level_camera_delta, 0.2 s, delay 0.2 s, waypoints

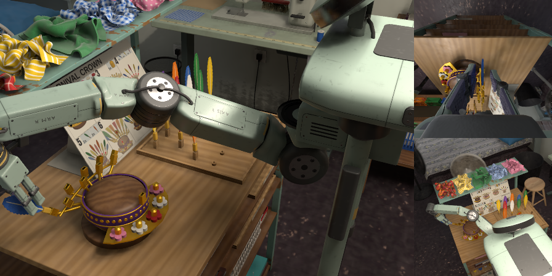R -384 679 770, 14 94 31, -91 0 42, 30. Base. Camera 874, 0 56 83, 100 -1 0

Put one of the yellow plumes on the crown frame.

R510489520500500500500 B500500500
